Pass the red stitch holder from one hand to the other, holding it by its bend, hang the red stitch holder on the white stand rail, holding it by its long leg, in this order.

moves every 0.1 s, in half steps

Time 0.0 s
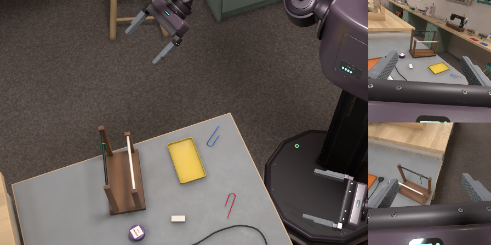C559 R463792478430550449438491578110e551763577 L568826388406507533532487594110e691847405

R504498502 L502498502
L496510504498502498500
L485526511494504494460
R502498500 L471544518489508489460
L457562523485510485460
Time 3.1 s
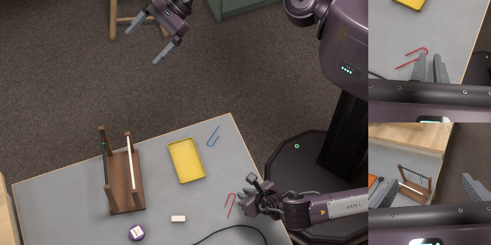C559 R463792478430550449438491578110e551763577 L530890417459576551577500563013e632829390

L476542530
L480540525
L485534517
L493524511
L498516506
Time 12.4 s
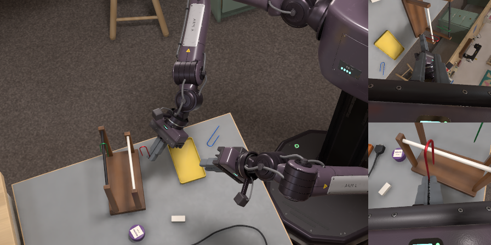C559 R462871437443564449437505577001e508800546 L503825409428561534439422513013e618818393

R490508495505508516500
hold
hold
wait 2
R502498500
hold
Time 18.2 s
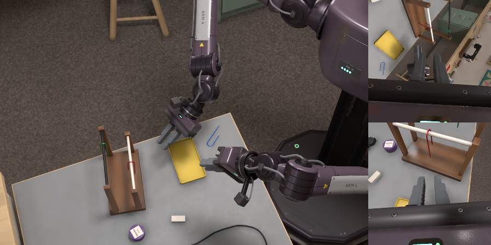C559 R471873449437561452439500579015e510789551 L503825409428561534440421513013e618818394

hold
hold
hold
hold
hold
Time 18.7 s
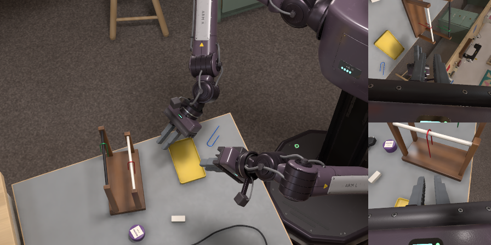C559 R471873449437561452439500579015e510789551 L503825409428561534439422513013e618818394

done
